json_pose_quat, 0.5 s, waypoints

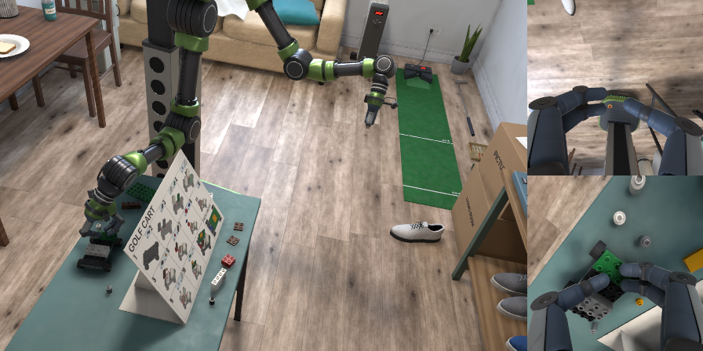R 33 -695 43, -3 -1 -100, 47 88 -3, 13, tips 0 -16 128, 12 14 130, -12 14 130. L 658 153 161, 0 0 -100, 5 -100 0, 20, tips 0 19 129, 12 -18 131, -12 -18 131. Base. Camera 746 -1444 1142, -22 73 -64, 92 37 10
{"right": {"position": [0.033, -0.695, 0.043], "rotation": [0.013, -0.242, -0.970, 0.010], "gripper": 0.013, "thumb": [0.000, -0.016, 0.128], "index": [0.012, 0.014, 0.130], "middle": [-0.012, 0.014, 0.130]}, "left": {"position": [0.658, 0.153, 0.161], "rotation": [0.000, -1.000, -0.027, 0.000], "gripper": 0.020, "thumb": [0.000, 0.019, 0.129], "index": [0.012, -0.018, 0.131], "middle": [-0.012, -0.018, 0.131]}, "base": [0.000, 0.000, 0.000]}

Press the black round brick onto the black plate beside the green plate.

{"right": {"position": [0.040, -0.742, 0.178], "rotation": [-0.002, -0.206, -0.976, 0.074], "gripper": 0.015, "thumb": [0.000, -0.016, 0.129], "index": [0.012, 0.015, 0.131], "middle": [-0.012, 0.015, 0.131]}, "left": {"position": [0.658, 0.153, 0.160], "gripper": 0.021}}
